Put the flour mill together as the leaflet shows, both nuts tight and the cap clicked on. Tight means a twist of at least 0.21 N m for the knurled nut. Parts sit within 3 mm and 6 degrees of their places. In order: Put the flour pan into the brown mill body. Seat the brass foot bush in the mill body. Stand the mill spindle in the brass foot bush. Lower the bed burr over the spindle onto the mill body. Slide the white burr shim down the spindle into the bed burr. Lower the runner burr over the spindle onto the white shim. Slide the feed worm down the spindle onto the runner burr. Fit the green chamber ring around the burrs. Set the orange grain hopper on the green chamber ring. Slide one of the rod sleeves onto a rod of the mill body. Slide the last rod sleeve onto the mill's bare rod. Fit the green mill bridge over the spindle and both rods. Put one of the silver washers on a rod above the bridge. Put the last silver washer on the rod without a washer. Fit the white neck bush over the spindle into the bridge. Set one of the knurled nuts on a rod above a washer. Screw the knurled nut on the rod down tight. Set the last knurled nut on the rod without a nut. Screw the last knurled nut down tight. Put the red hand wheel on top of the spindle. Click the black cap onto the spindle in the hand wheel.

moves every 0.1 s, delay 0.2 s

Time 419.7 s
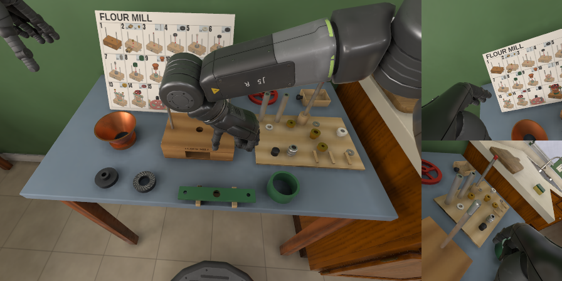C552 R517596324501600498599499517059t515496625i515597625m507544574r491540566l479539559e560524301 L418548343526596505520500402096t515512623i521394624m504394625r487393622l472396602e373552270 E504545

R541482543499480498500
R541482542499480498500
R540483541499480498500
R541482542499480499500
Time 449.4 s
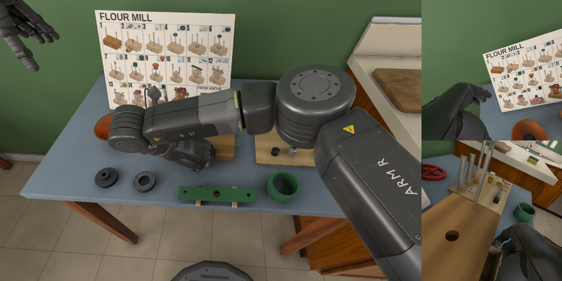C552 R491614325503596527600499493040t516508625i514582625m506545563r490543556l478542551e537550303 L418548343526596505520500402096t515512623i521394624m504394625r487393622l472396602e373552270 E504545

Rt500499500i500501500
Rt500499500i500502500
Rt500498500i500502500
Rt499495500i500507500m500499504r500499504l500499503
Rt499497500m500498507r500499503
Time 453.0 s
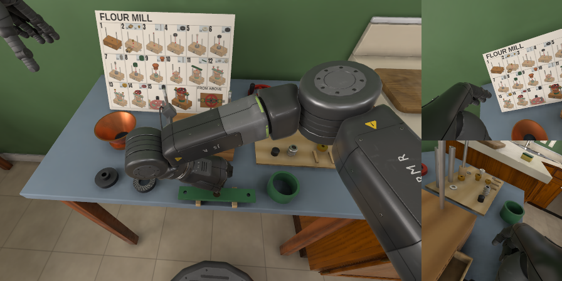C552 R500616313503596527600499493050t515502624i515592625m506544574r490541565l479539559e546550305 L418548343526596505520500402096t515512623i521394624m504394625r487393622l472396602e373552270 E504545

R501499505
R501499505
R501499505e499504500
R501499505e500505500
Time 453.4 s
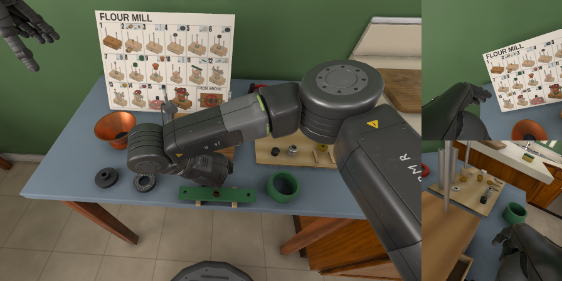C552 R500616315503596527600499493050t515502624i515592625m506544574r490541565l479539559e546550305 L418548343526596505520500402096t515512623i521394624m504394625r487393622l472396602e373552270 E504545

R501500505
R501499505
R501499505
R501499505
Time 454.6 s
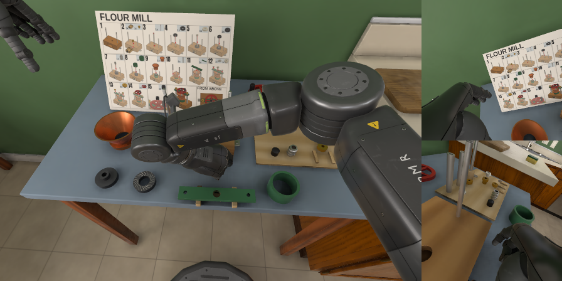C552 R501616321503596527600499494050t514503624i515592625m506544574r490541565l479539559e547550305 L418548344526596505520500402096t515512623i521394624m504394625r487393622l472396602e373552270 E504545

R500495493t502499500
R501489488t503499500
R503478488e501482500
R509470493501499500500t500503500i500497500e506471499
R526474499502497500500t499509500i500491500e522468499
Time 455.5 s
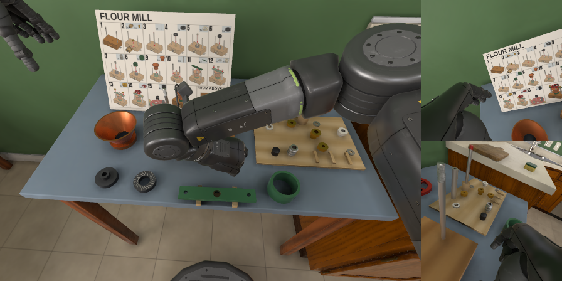C552 R512605318502595531600499498036t515512624i515581625m506544574r490541565l479539559e555538305 L418547343526596505520500402096t515512623i521394624m504394625r487393622l472396602e373552270 E504545

R562496511505493500500t500501500i500497500m500500501r500500501l500499500e553474482
R561496515505493501500t500502500m500500501 Le500498499
R559498518505493501500l500500501e558497479
R557495523505493501500e561502475
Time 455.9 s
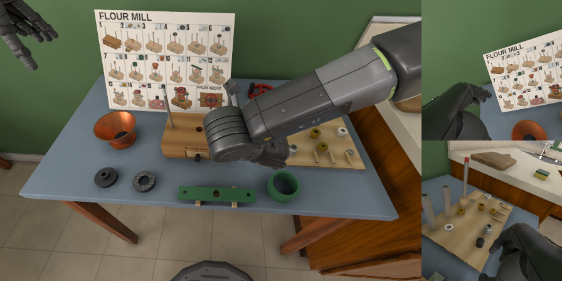C552 R537604323497593537600500509025t515518624i515574625m506543574r490541566l479539559e579522297 L418547343526596505520500402096t515512623i521394624m504394625r487393622l472396602e373552270 E504545

R556498525505493500500
R556498529505493500500
R554497531506492501500e555517466
R554497531506493501500e555528464
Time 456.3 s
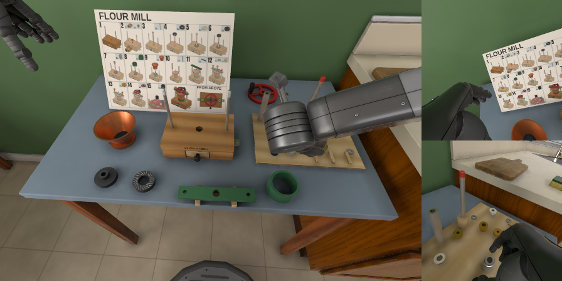C552 R558603333492590542598500518026t515518624i515575625m506543574r490541566l478539560e600523287 L418547343526596505520500402096t515512623i521394624m504394625r487393622l472396602e373552270 E504545

R552498528506494501500e547527465
R542504522504495501500
R528509516503496500500
R513515507502498500500
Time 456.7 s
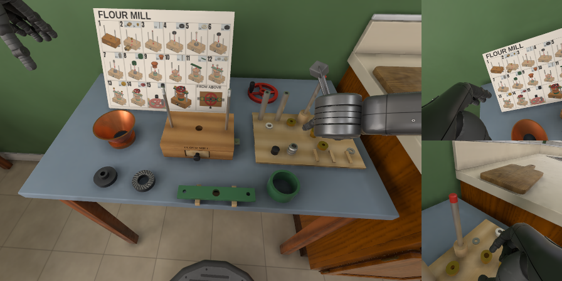C552 R576603344487587547596500527026t515518624i515575625m506543574r490541566l478539560e617532274 L418547343526596505520500402096t515512623i521394624m504394625r487393622l472396602e372552270 E504545

R504515503
R500509500
hold
hold
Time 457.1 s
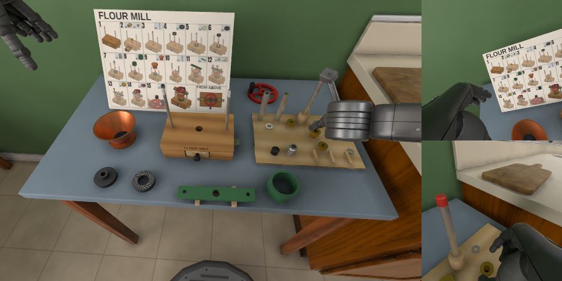C552 R579608346486587548596500528026t515518624i515575625m506543574r490541566l478539560e619535274 L418547343526596505520500402096t515512623i521394624m504394625r487393622l472396602e373552270 E504545

hold
hold
R501505500t500501500i500499500
R501511500
R501514499
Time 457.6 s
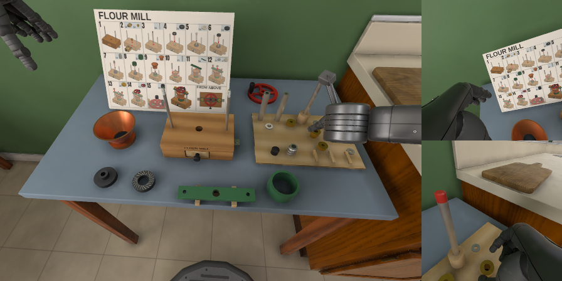C552 R579609346486586548596500528026t515518624i515575625m506543574r490541566l478539560e619535274 L418547343526596505520500402096t515512623i521394624m504394625r487393622l472396602e373552270 E504545

R500513498
R500507499
R500503499
hold
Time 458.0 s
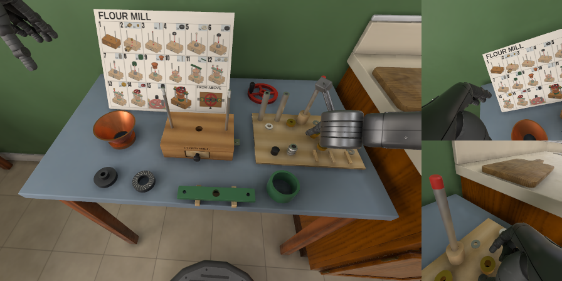C552 R579613346486586548596500528025t515519624i515574625m506543574r490541566l478539560e618537275 L418547343526596505520500402096t515512623i521394624m504394625r487393622l472396602e373552270 E504545

Rt500502500i500497500
Rt500505500i500495500
Ri500495500
Rt500504500i500495500
Rt500504500i500495500
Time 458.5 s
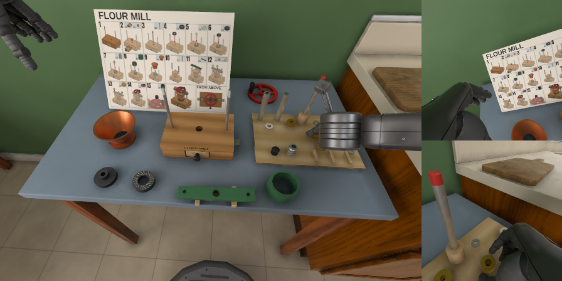C552 R579614346486586548596500528020t515522624i515571625m506543574r490541566l478539560e618538276 L418547343526596505520500402096t515512623i521394624m504394625r487393622l472396602e373552270 E504545

Ri500495500
Rt500504500i500495500
Rt500502499i500497499
Rt500507498i501492497m500500498r500500498l500500498
Rt501513497i502487496m500500497r500500497l501500497
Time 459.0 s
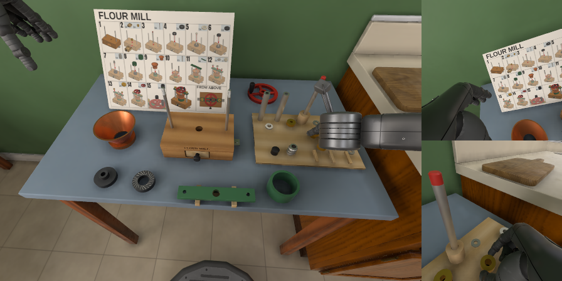C552 R579614346486586548596500528014t515526624i515566626m506543574r490541566l478539560e618538276 L418547343526596505520500402096t515512623i521394624m504394625r487393622l472396602e373552270 E504545

Rt501514496i502487496m500500497r500500497
Rm500500497r500500497l501501497
Rt501514497m500500497r500500497
Rm500500497r500500497l500500498
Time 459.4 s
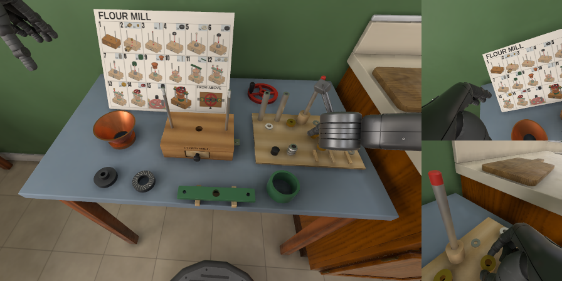C552 R579614346486586548596500528013t515527624i516564625m506544572r490541564l479539557e618538275 L418547343526596505520500402096t515512623i521394624m504394625r487393622l472396602e373552270 E504545

Rm500500497r500500497l500500498
hold
Rm500500497r500501497l500501498
hold
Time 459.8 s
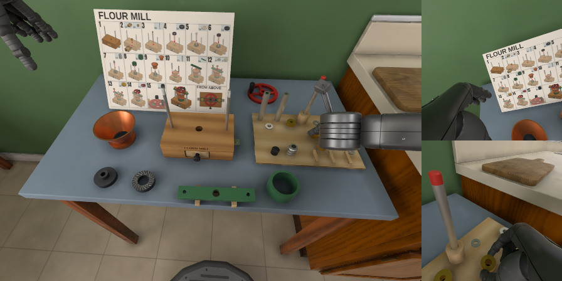C552 R579614346486586548596500528012t515527624i516564625m506544568r490541560l479540554e618538275 L418547343526596505520500402096t515512623i521394624m504394625r487393622l472396602e373552270 E504545

Rm500500497r500501498l500501498
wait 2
R500492499m500501499r500501499l500501499
R499485498
R493479496
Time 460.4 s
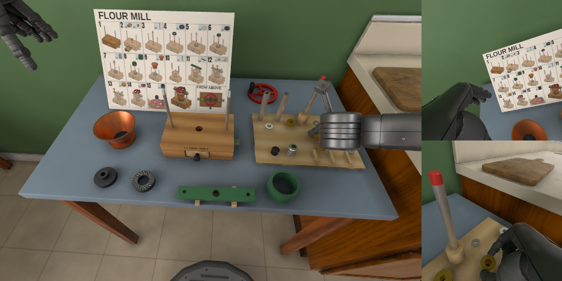C552 R579614346486586548596500528012t515527624i516564625m506544564r490542557l478541551e618538275 L418547343526596505520500402096t515512623i521394624m504394625r487393622l472396602e373552270 E504545

R484479492500499500500
R469481486500498500500
R457483481500498500500e479487519
R449485477500498500500
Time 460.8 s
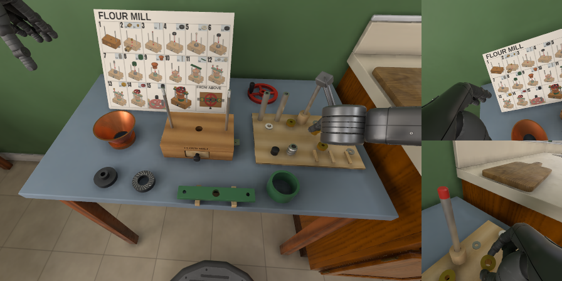C552 R577608345486586548596500528013t515527624i516564625m506545563r490542556l478542551e618535275 L418547343526596505520500402096t515512623i521394624m504394625r487393622l472396602e373552270 E504545

R447485477500497500500
R447487477499497500500
R446486480500497500500
R446488483500497500500e455491528
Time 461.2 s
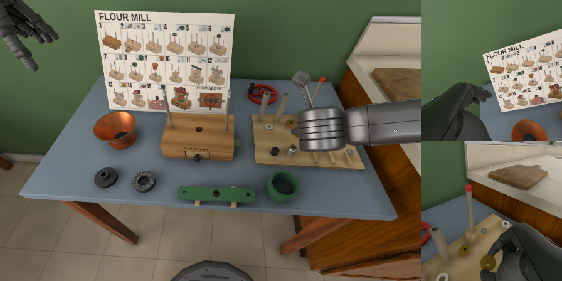C552 R557602337484586548595500532013t515527624i516564625m506545563r490542556l478542551e606531285 L418548343526596505520500402096t515512623i521394624m504394625r487393622l472396602e373552270 E504545

R446489487
R446491491499497501500
R445492496500497501500e449494520
R444494500500497501500e443487516
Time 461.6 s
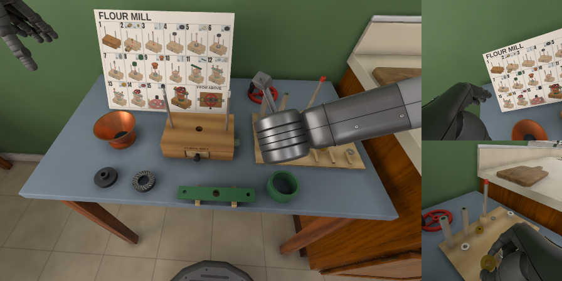C552 R539598331483586547594499535013t515527624i516564625m506545563r490542556l478542551e593528293 L418547343526597505520500402096t515512623i521394624m504394625r487393622l472396602e373552270 E504545

R442495504500497500500e440487513
R443496506500497500500
R444497508500497500500 L501499499
R451498511
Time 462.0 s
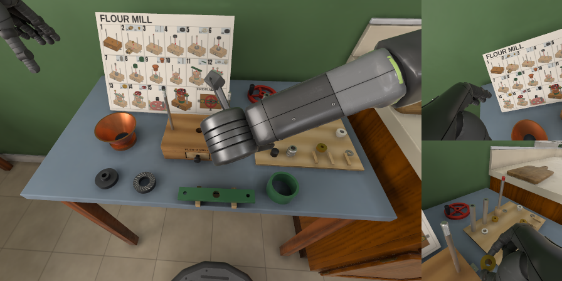C552 R515597332481587546592500538013t515527624i516564625m506545563r490542556l478542551e568526301 L418549344526596505520500402096t515512623i521394624m504394625r487393622l472396602e373553270 E504545

R459500514500498501500e465513505
R471504518e478521506
R480507521e487528507
R489507520e493526506
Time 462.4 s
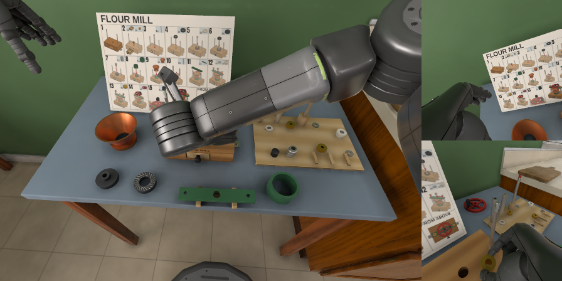C552 R497597336480587545591500541013t515527624i516564625m506545563r490542556l478542551e554530303 L418549344526596505520500402096t515512623i521394624m504394625r487393622l472396602e373553270 E504545

R493504515e495519504
R497502507
hold
hold
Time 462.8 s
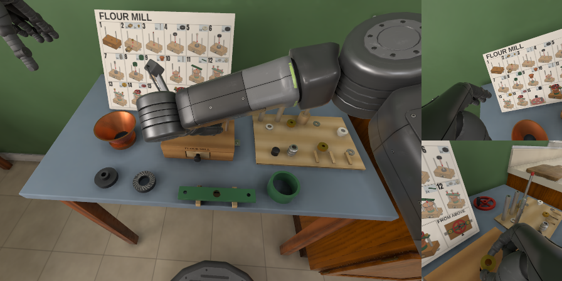C552 R492598343480587545591500541013t515527624i516564625m506545563r490542556l478542551e552537304 L418547343526596505520500402096t515512623i521394624m504394625r487393622l472396602e373552270 E504545

hold
hold
R502500499
R502502499500500502500e503508501
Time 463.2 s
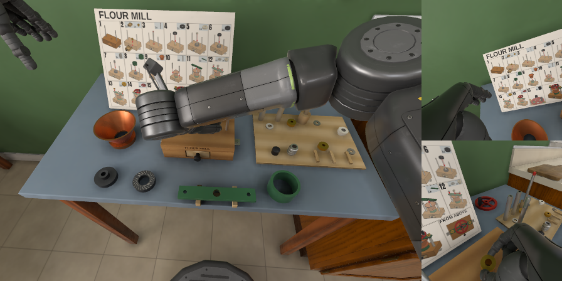C552 R492598343479587546591500541013t515527624i516564625m506545563r490542556l478542551e552536304 L418547343526596505520500402096t515512623i521394624m504394625r487393622l472396602e373552270 E504545

R502503499e505513502
R502504499e505515502
R502505498e502513502
R501504499e500507501
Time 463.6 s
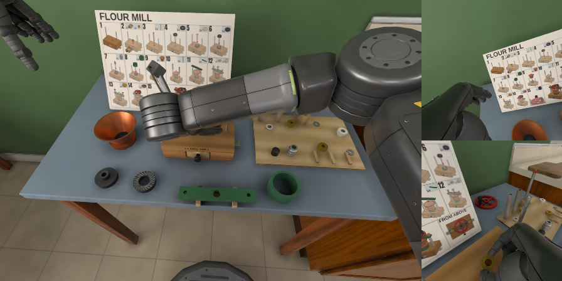C552 R492600343478586545591502541013t515527624i516564625m506545563r490542556l478542551e554539305 L418547343526596505520500402096t515512623i521394624m504394625r487393622l472396602e373552270 E504545

R501504499
R501504499
R501505499
R501505499t502514496i501488497
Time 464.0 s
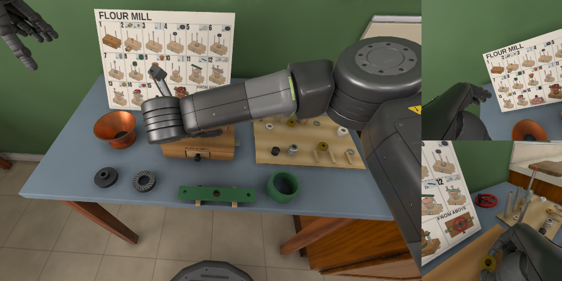C552 R492602343478586545591502541013t515527624i516564625m506545563r490542556l478542551e554542305 L418547343526596505520500402096t515512623i521394624m504394625r487393622l472396602e373552270 E504545

R501503499
hold
R500500499
hold
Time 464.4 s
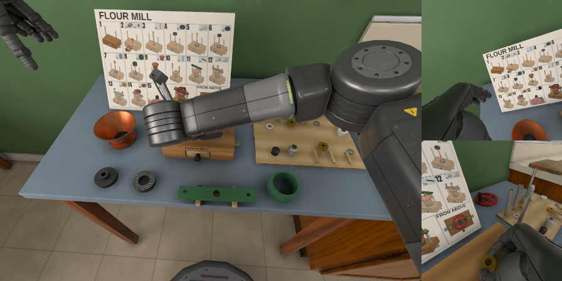C552 R492604343478586546591502541012t517528624i515565625m506545563r490542556l478542551e554543305 L418547343526596505520500402096t515512623i521394624m504394625r487393622l472396602e373552270 E504545

hold
Rt500509497i502490497
Rt500503499i501497499
Rt500499500i500501500
Rt500499500
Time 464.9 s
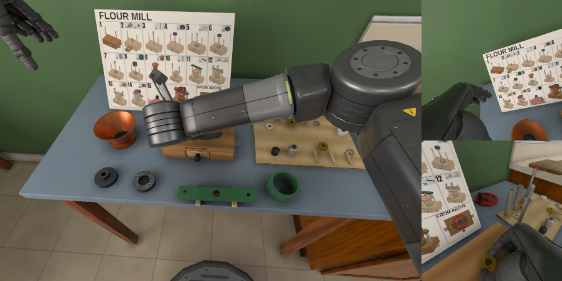C552 R492604343478586546591502541013t517527624i515565625m506545563r490542556l478542551e554543305 L418547343526596505520500402096t515512623i521394624m504394625r487393622l472396602e373552270 E504545

Rt500499500i499502500
Rt500499500i499503500
Rt500496500i500507500m500500502r500499501l500499501
Rt499496500i500508500r500497503
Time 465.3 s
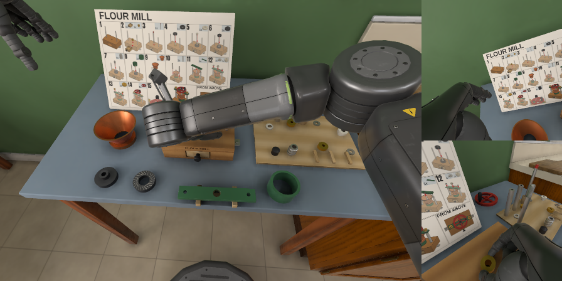C552 R492604343478586545591502541015t516525624i515566625m506545563r490542556l478542551e554543305 L418547343526596505520500402096t515512623i521394624m504394625r487393622l472396602e373552270 E504545

Ri500508501m500500506r500498506l500499504
Ri500506501m500500506l501497505
Rm500500506r500500503l501498506
Rm500499505r500500502
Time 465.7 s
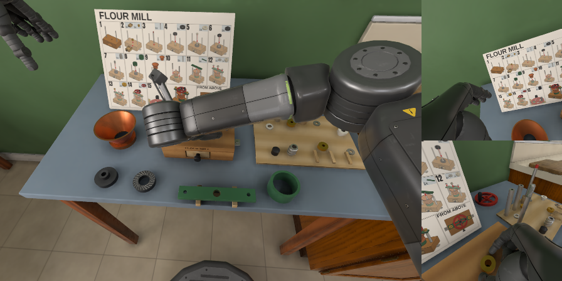C552 R492604343478586545591502541022t516522624i515573625m506545569r490540561l478540555e554543305 L418547343526596505520500402096t515512623i521394624m504394625r487393622l472396602e373552270 E504545

R502498499m500499504r500500502l500500503
R502493498i499502500r500500502
R503486495r500500502
R507480486i499498500r500500502
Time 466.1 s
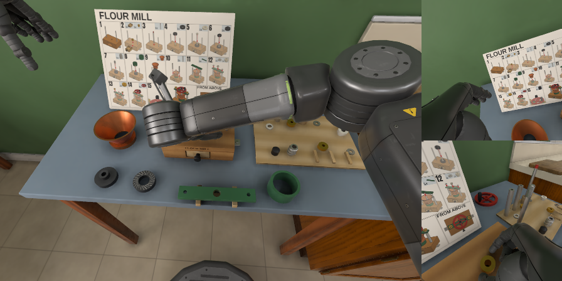C552 R492604343478586545591502541023t516521624i515575626m506544574r490540564l478539559e554543305 L418547343526596505520500402096t515512623i521394624m504394625r487393622l472396602e373552270 E504545

R514479476500499500500t499502500i500497500e513479497
R526479472498496499500e523464493
R536479475496493498500t500507499i501493499m500500499r500501499l501500499e534462490
R547477482494490496500t500500501i500498500m499500500r500501500l501500500
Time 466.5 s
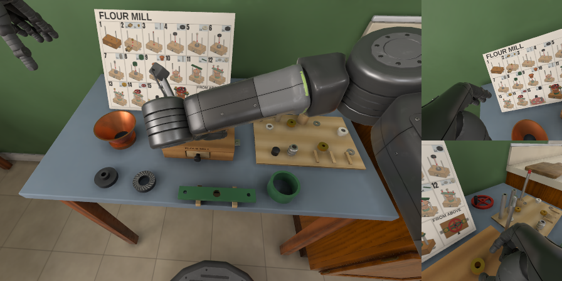C552 R495598337477586545591502542021t515522624i515573626m506544574r490540566l478539559e557539305 L418547343526596505520500402096t515512623i521394624m504394625r487393622l472396602e373552270 E504545

R553477489492488495500t501505499i501494499m500500499r500500499l500500499
R556476501492486493500t500498500i500501500m500500501r500500501l500500501
R555477511492486493500t500498500
R554478521493486492500
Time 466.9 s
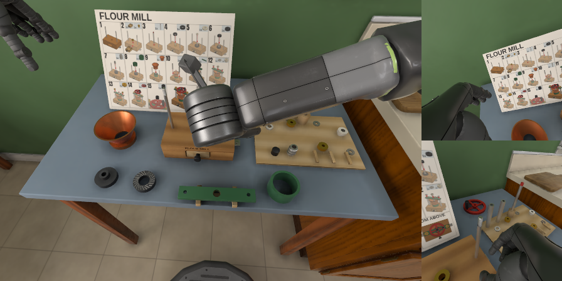C552 R515589331477591533583501555014t515526624i516568625m506543573r490540565l479539559e580525298 L418547343526596505520500402096t515512623i521394624m504394625r487393622l472396602e373552270 E504545

R552479526493486492500
R551479529494486491500
R552478530494486491500e539504475
R552478530494486491500e532503477
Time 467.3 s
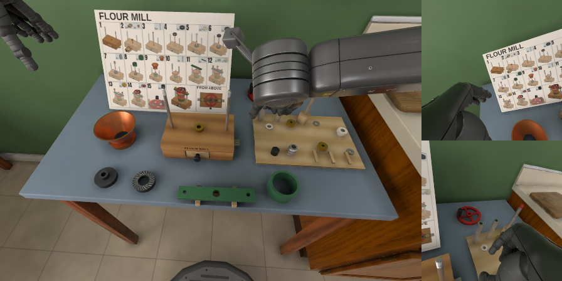C552 R532582339480596522573499568019t515523624i515570625m506543574r490541566l479539560e595523290 L418547343526596505520500402096t515512623i521394624m504394625r487393622l472396602e373552270 E504545

R552479530494486492500
R552478530494485492500
R552479530494485492500
R551479529494486492500
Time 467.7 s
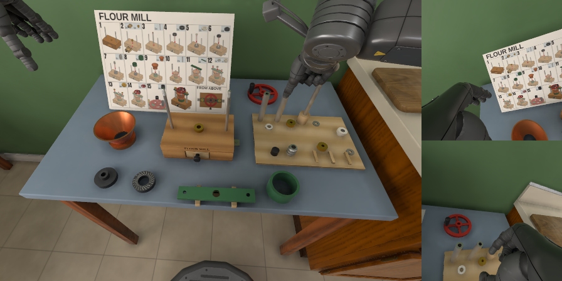C552 R554574351489599510557498582019t515523624i515570625m506543574r490541566l479539560e610524280 L418547343526596505520500402096t515512623i521394624m504394625r487393622l472396602e373552270 E504545

R547482527495487492500
R538491521496490493500
R525502513498493495500
R513511506
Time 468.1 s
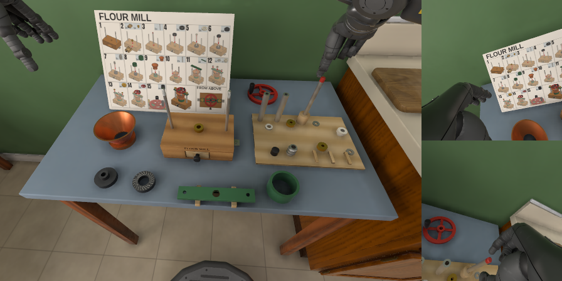C552 R571567362497600501543500590019t515523624i515570625m506543574r490541566l479539560e612525277 L418547343526596505520500402096t515512623i521394624m504394625r487393622l472396602e373552270 E504545

R505513501
R501509499
hold
R500499499
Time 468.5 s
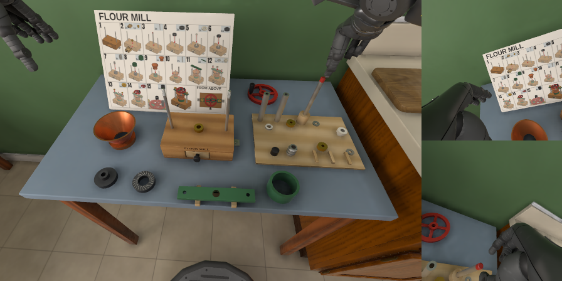C552 R574572363500600500540500592019t515523624i515570625m506543574r490541566l479539560e613527277 L418547343526596505520500402096t515512623i521394624m504394625r487393622l472396602e373552270 E504545

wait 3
R500503499t500502500i500499500
R500508499t500503500l500500499
R501513499t501509499i501492499m500500498r500500498l500501498
R501515499t500499500i500501500m500500499r499500500l501500500
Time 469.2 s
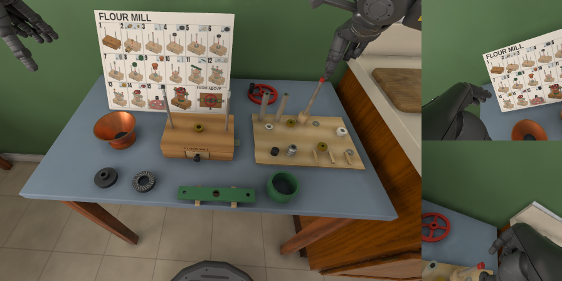C552 R574573363500600500540500592017t515525624i516570625m506543574r490541566l479539560e614527277 L418547343526596505520500402096t515512623i521394624m504394625r487393622l472396602e373552270 E504545

R500513499t500506499i500494499m500500499r500500499l501500500
R500510499500499500500t499497501i499502501m500500501r500500501l500500501
R500505499
hold
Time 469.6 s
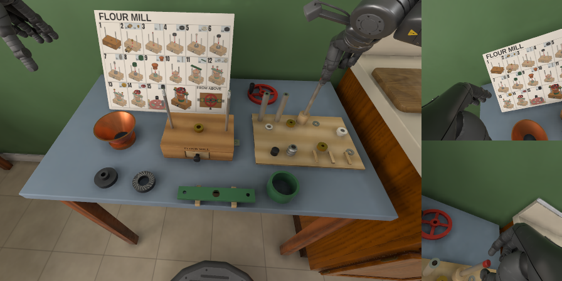C552 R574578363500600500540500592010t515529624i516566625m506543573r490540566l479539559e614529277 L418547343526596505520500402096t515512623i521394624m504394625r487393622l472396602e373552270 E504545

Rt500498500
Rt500504500i500496500
Rt500506500i500494500
Rt500506500i500494500
Rt500505500i500494500
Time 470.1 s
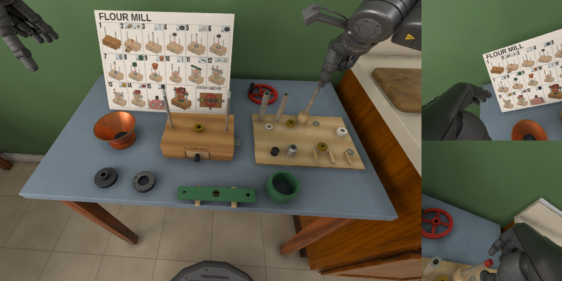C552 R574579363500600500540500592014t515527625i515568626m506543574r490541566l479539560e614530278 L418547343526596505520500402096t515512623i521394624m504394625r487393622l472396602e373552270 E504545

Rt500505500i500494500
Rt500505500i501493500
Rt500505500i501493500
Rt500505498i501494498
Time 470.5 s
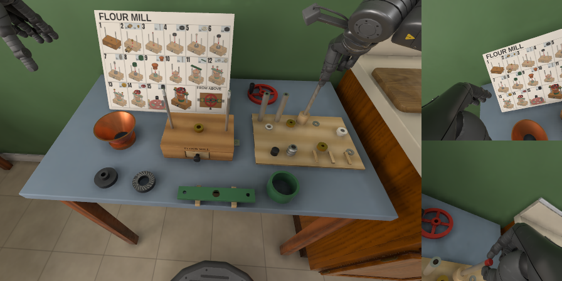C552 R574579363500600500540500592003t515534625i515560626m506543574r490541566l479539560e614530278 L418547343526596505520500402096t515512623i521394624m504394625r487393622l472396602e373552270 E504545

Rt501513495i502487494m500500497r500500497l500500498
Rt502520492i503481491l501500497
Rt503521492m500500497r500500497
Ri504480492m500500497r500500497l501501497
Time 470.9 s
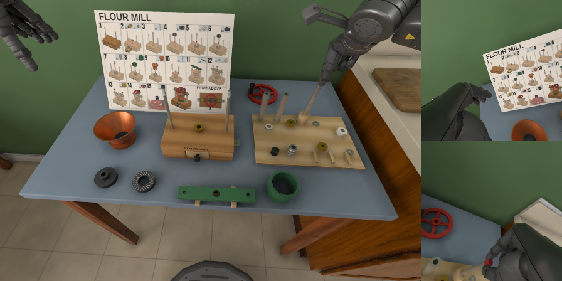C552 R574579363500600500540500592000t515535625i516557626m506543573r490541565l479539559e614530278 L418547343526596505520500402096t515512623i521394624m504394625r487393622l472396602e373552270 E504545

Rm500500497r500500497
Rm500500497r500500497l500500498
Ri497481491m500500497r500500497l500500498
Rt507513496i494487494m500500497l500500498
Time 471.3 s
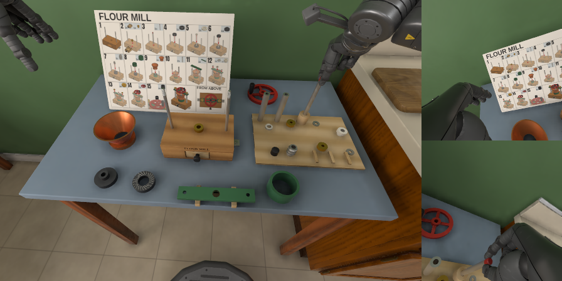C552 R574579363500600500540500592000t513537624i524555626m506544569r490540561l479540555e614530277 L418547343526596505520500402096t515512623i521394624m504394625r487393622l472396602e373552270 E504545

R501494499t505506498i493494497m500500497r500501497l500501498
R501487499m500500497l500501498
R502479499t504505499i500498500m500501498e497488498
R501472499t504494502i499507503m500500510r500499509l500498507e496486498
